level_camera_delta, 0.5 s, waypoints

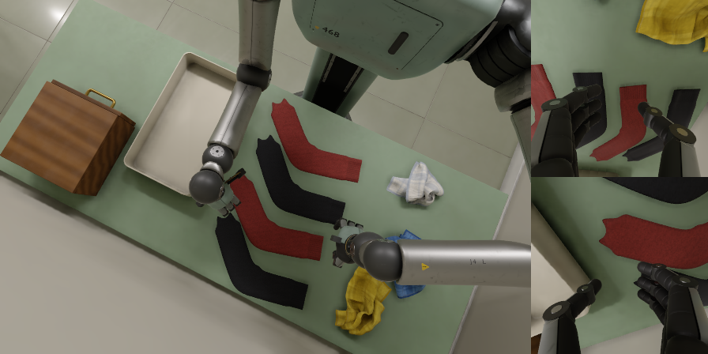R -135 897 71, 0 100 1, 65 1 -76, 52, tips 0 -36 145, 23 34 146, 0 34 146, -23 34 146. L 213 858 -67, 0 100 0, -35 0 -94, 53, tips 0 36 145, 23 -34 147, 0 -34 147, -23 -34 147. Base. Camera 1783, 0 99 14, 100 0 0

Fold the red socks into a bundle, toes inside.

R521514507500514499501t500499500i500500500m500500500r500500500 L477522491500434501499t500500500i500500500m500500500r500500500 B500500500
